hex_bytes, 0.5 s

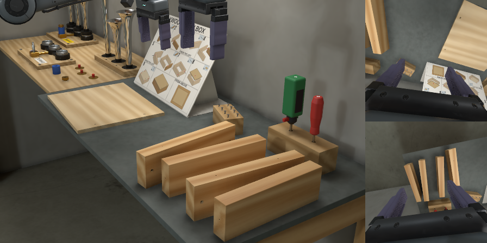R 37 235 917, 0 100 0, -53 0 85, 94. L -80 325 1337, 6 100 6, -59 -1 81, 94. Base. Camera 612, 0 40 92, 100 0 0

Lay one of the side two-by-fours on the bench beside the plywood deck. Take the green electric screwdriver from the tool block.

8008008008008008000008008008008008008000009EE7E8775
